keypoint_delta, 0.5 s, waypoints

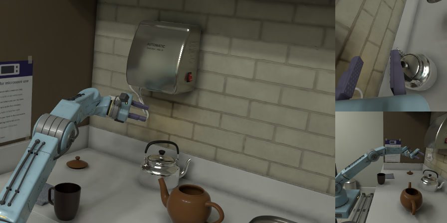R -48 375 1486, 98 20 5, -7 54 -84, 46. Base. Camera 1524, 2 23 97, 99 -10 0

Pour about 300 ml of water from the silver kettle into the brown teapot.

R523548520482513543516450534 B500500500
